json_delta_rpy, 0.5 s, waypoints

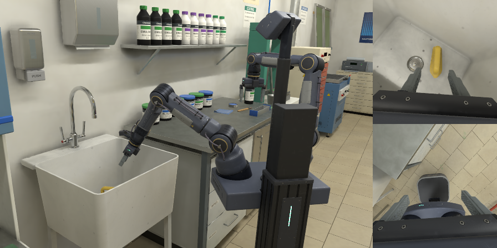R 399 -51 1155, 0 0 -100, 0 -100 0, 110. L 420 657 807, 15 48 -87, 95 -30 0, 56. Camera -1195 602 1490, 95 -17 -28, -17 -98 3

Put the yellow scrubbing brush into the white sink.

{"right": {"position": {"x": 0.0, "y": -0.1, "z": 0.0}, "rotation": {"roll": 0.1, "pitch": -0.1, "yaw": 0.0}}, "left": {"position": {"x": -18.5, "y": -33.4, "z": 97.5}, "rotation": {"roll": -0.2, "pitch": 0.2, "yaw": 0.1}}}
